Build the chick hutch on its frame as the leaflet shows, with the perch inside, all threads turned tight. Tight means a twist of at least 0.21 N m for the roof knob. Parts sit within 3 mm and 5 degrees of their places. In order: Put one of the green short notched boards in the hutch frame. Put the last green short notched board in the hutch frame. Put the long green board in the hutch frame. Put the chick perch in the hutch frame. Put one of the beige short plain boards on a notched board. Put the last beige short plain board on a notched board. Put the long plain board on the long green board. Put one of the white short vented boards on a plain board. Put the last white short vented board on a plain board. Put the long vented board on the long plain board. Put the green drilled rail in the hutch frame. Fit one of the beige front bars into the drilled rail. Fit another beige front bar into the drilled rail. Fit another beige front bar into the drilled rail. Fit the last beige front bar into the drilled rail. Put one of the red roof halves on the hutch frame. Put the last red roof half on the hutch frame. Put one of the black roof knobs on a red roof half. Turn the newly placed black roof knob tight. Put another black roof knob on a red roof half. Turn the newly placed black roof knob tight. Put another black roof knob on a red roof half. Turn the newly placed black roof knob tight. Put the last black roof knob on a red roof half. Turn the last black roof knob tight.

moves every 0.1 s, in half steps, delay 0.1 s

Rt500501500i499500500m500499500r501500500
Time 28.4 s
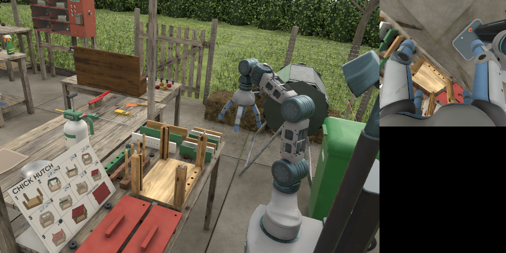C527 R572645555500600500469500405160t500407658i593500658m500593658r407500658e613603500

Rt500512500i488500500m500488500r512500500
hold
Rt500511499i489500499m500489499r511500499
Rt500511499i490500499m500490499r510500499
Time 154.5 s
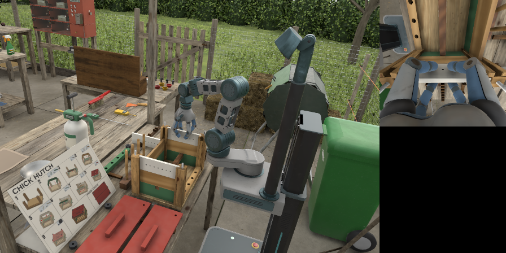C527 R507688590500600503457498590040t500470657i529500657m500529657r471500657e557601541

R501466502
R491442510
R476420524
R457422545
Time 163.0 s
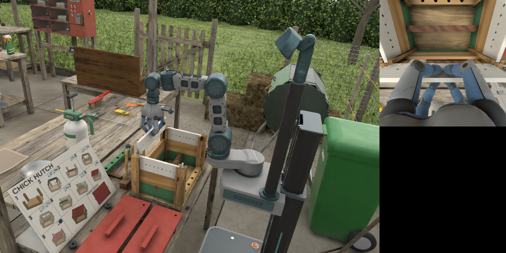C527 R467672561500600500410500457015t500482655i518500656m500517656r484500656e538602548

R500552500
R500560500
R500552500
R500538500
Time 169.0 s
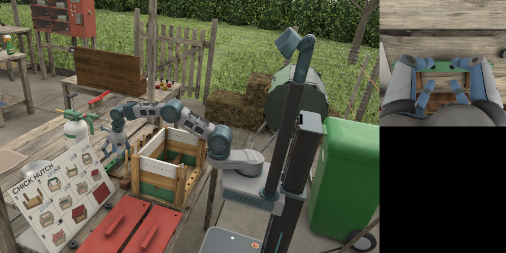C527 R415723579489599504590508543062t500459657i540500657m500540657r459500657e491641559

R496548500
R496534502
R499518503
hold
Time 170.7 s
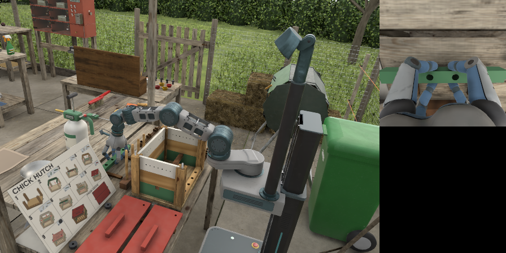C527 R415726580488599504590509543041t500471656i530500656m500530657r470500657e490645558

R534386487
R537384486
R538384487
R538384487
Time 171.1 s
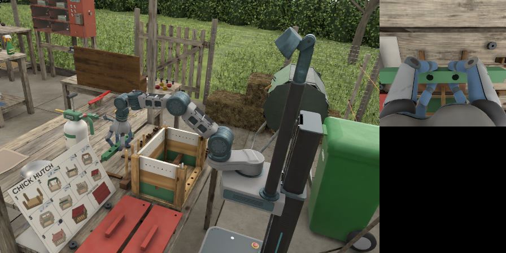C527 R422702577488599504590509543041t500471656i530500656m500530657r470500657e498629555

R540384487501500497500
R546388486
R562400477
R581418471
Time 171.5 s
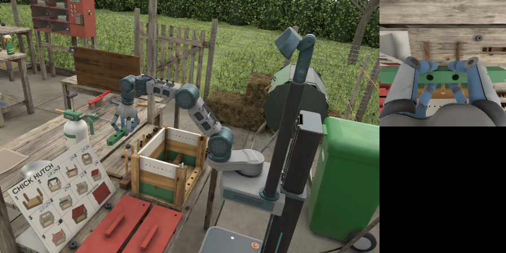C527 R432677574488599505590509543041t500471656i530500656m500530657r470500657e507618551

R598446465
R608472463
R615488462
R618496461e606470442
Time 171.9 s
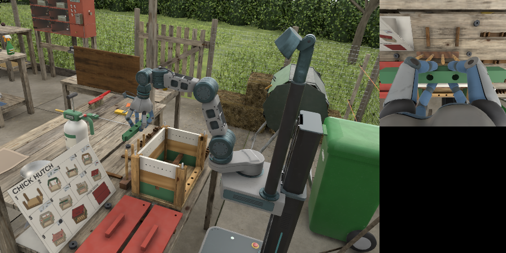C527 R453667566488599505590509543041t500471656i530500656m500530657r470500657e527606543

R617500459t500522489m499464478r536500478
R617500457
R616500460
R616500461
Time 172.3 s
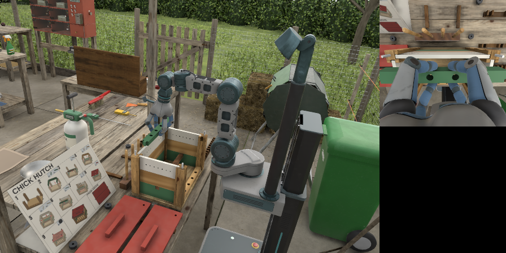C527 R478667558487599505590509543041t500471656i530500656m500530657r470500657e551601530

R614502460
R608506463
R582512472
R554516483
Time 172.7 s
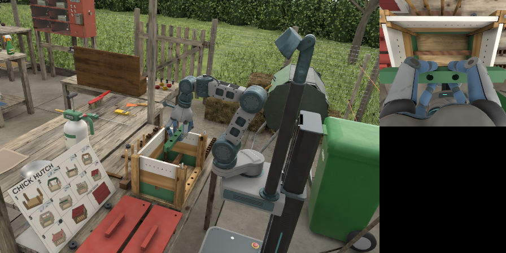C527 R503668549487599505590509543041t500471656i530500656m500530657r470500657e577605516

R525514493
R509506496
R502500499
Rt500522490m499463478
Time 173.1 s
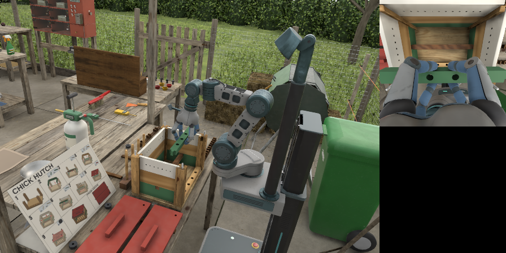C527 R507670548488599505590508543041t500471656i530500656m500530657r470500657e580606515

hold
hold
Rm499463478 B496500500
Rm499463478 B484500500
Rm499463478 B471500500
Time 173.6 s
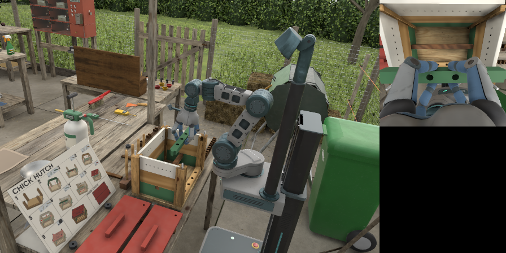C527 R507670548489599505590508543041t500471656i530500656m500530657r470500657e580606515

Rm499463478 B467500500
Rt500521490m499463478 B474500500
Rm499463477
Rm499463477
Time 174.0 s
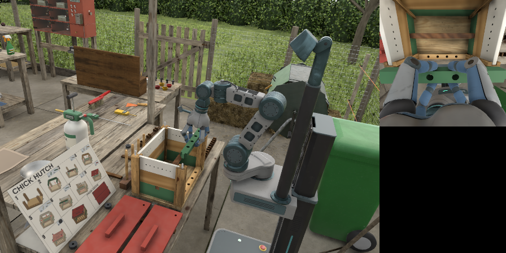C527 R520670543488599505590508543041t500471656i530500656m500530657r470500657e592606510

Rm499463477
Rm498463477
Rm498463477
Rm498463477
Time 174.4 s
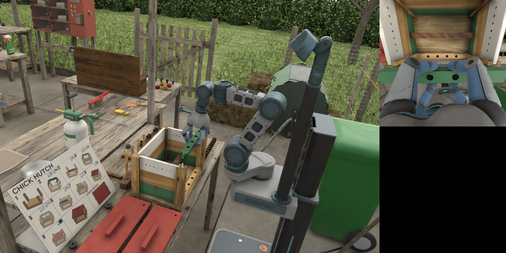C527 R519670544489599505590508543041t500470656i530500656m500530657r470500657e592606510

Rm498463477
Rm498463477
Rm498463477
Rm498463477
Rm498463477
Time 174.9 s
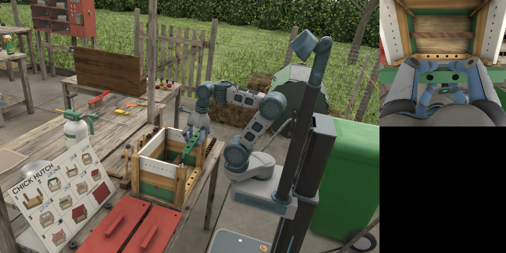C527 R519670544489599505590508543041t500470656i530500656m500530657r470500657e592606510

R500508500499500498500m498463477
R500524500498500496500m498463477
R502532499498498495500m498463477
R502530499m498463477
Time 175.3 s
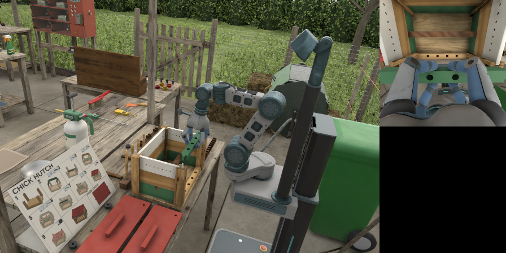C527 R519674543491599504590507543041t500470656i530500656m500530657r470500657e591605511

R502520499499500498500m498463477
R501508502499500498500m498463477
Rm498463477
Rm498463477
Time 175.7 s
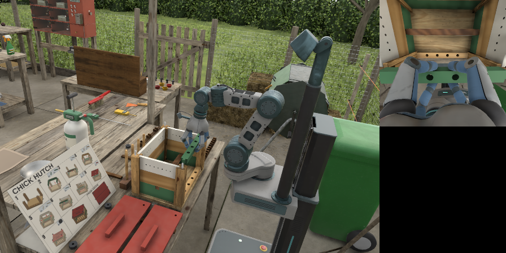C527 R519677543493600503590505544041t500470656i530500656m500530657r470500657e590605512

Rm498463477
Rm498463477
Rm498463477
Rt500521491m498463477
Rm498463477
Rm498463477
Rm498463477
R500500500m498463477
R499502498500502500500m498463477
R499506498m498463477
R502508499m498463477
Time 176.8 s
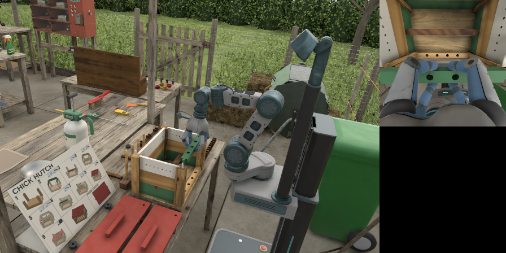C527 R519678543493600503590505543041t500470656i530500656m500530657r470500657e590605512

R502510499m498463477r536500478
R500510500m498463477
R500510500m498463477
R501510502m498463477
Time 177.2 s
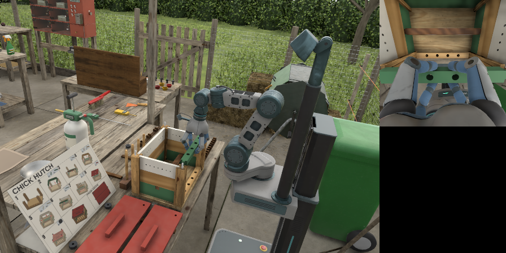C527 R519680543493600503590505543041t500470656i530500656m500530657r470500657e590605512

R501510502m497463477
R500512500m497463477
R500512500m497463477
R500510500m497463477
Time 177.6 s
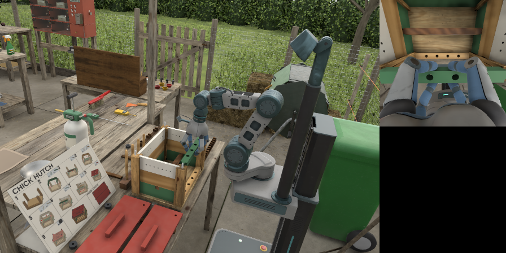C527 R520682543493600503590505543041t500470656i530500656m500530657r470500657e589604512

R500510500m497463477
R500510500m497463477
R500508500m497463477
Rm497463477
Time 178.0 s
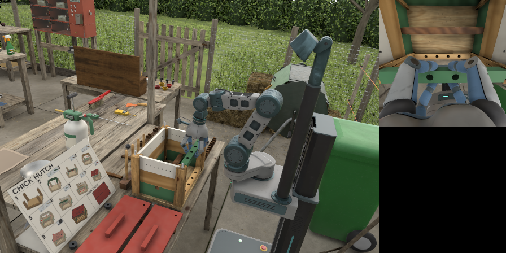C527 R520685543493600503590505543041t500470656i530500656m500530657r470500657e589604512

Rm497463477
R500500500m497463477
Rm497463477
Rt500514495i477500489m498474487r525500488
Rt500503499i494500498m499494498r506500498
Rt500499500i501500500m500502500r498500500
Rt500497500i503500500m500503500r497500500
R501496502t500494500i506500500m500507500r494500500
R500480500t500490500i510500500m500510500r491500500
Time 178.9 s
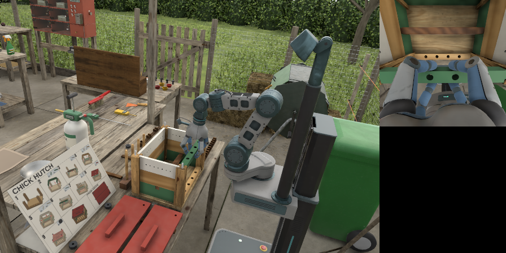C527 R520685543493600503590505543048t500467656i533500657m500534657r466500657e589604512

R500466500t500491501r492500500
R500464500t500496501i505500501m500504500r496500500
R500472500
R500484500
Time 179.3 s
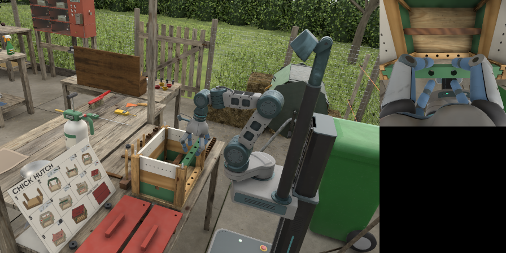C527 R520679543492600503590506543065t500458657i541500657m500542657r458500657e590605512

hold
hold
R485490511t500502500i497500500m500498500r502500500
R466476522501498502500t500512500i487500500m500488500r511500500
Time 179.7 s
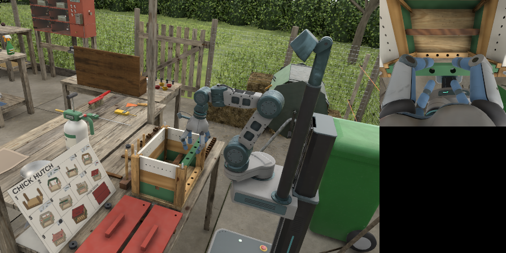C527 R520677543492600503590505543064t500459657i542500658m500542657r458500657e590605512

R442470537500498504500t500512500r511500500
R423472549500496504500t500512500i487500500m500488500r511500500
R410480558500496504500t500505500i494500500m500495500r510500500
R405488562502496504500t500505500i494500500m500495500r505500500
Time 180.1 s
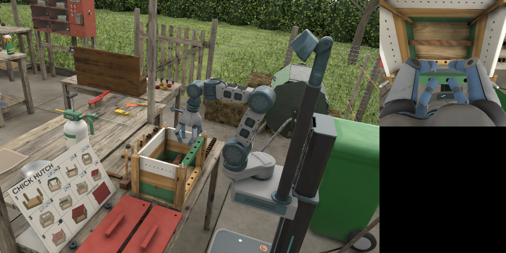C527 R508672550491600503589507545041t500471658i530500658m500531657r469500657e579602518

R405496562502496505500m500495500r504500500
R402500561501496506500t500507498i490500496m500490497r508500497
R402500561501496506500t500501500i499500500m500498500r502500500
R402500561502496505500
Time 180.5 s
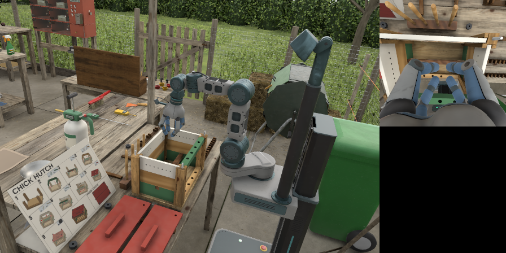C527 R487670564488599504588509547028t500477657i523500657m500524657r476500657e560601531

R408500559503496507500m500502501
R414500553501496508500
R435500542i501500500
R459500527502498504500
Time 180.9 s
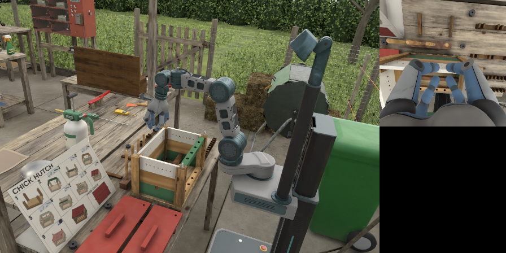C527 R467670576485599504586511550028t500477658i523500658m500524657r477500657e543605544

R481500511502498504500
hold
R501500502
hold
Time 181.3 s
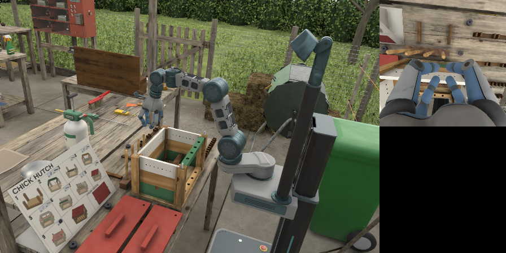C527 R461670580483599505585512551028t500477658i524500658m500524657r477500657e538607548

hold
R487510506
R475522509
R470538511
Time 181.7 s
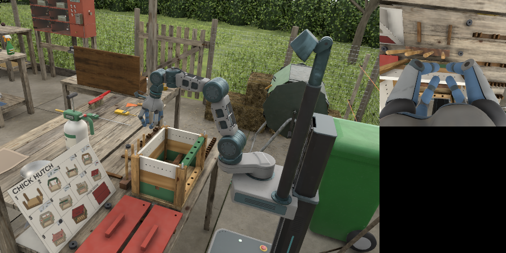C527 R460671580483598505585512551028t500477658i524500658m500524657r477500657e537607548

R473548508
R483552505
R491550504
R496542502
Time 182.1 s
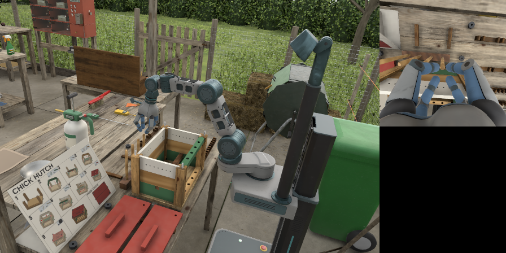C527 R455681582484599505585512551028t500477658i524500658m500524657r477500657e532610551

R497530499
R497516499
hold
R501500502
